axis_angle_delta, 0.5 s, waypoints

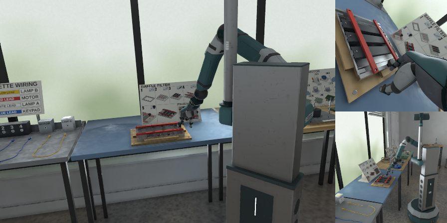R 137 574 66, 0 1 -100, 16 99 1, 36, tips 15 9 125, 15 77 125, 6 43 74. Base. Camera -1007 -353 573, 70 66 -27, 67 -74 -6

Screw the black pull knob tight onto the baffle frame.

position: -1.7 0.9 -0.2; rotation: -0.14 0.02 0.99 1.1; gripper: 4.3; thumb: 0.0 -0.1 0.0; index: 0.3 1.5 0.0; middle: 0.0 0.0 -0.1
base: 0.0 0.0 0.0
